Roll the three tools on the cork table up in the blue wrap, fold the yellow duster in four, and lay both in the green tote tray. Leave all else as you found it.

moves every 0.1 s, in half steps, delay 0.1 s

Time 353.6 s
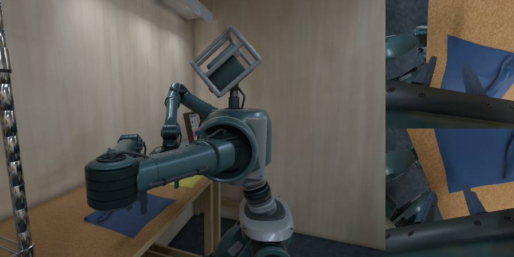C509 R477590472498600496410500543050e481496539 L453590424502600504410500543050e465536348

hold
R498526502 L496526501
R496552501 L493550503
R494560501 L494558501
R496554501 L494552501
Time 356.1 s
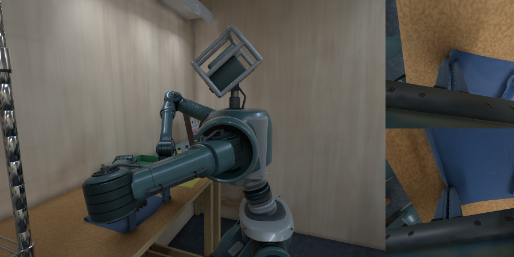C509 R471607474498600496410500543002e475506536 L447606427502600504410500543007e462543352

R477432513 L473432513e487466512
R470414516 L468414516
R466416517 L464418517
R452426523 L450428522
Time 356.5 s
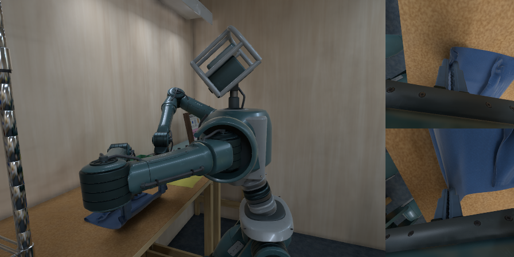C509 R467595477498600496410500543002e479501542 L442595429502600504410500543006e460538354

R440438530 L436438529
R427452537 L425450537
R417462542e506506518 L416462541
R413478543e498512510 L412478540500500502500
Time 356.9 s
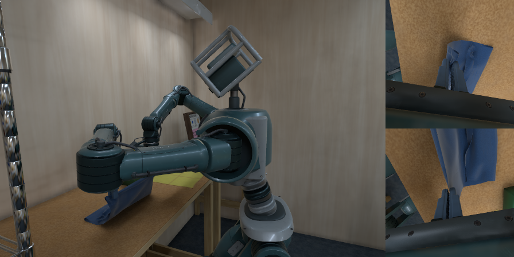C509 R457583482498600496410500543002e484499549 L432582434502600504410500543006e454533363

R415492543502500502500e491518504 L414492539501500504500
R417508542503500507500e488520499 L414510539502500509500
R417524542506500511500 L416526539505500513500
R422542539507500516500 L421542536507500516500
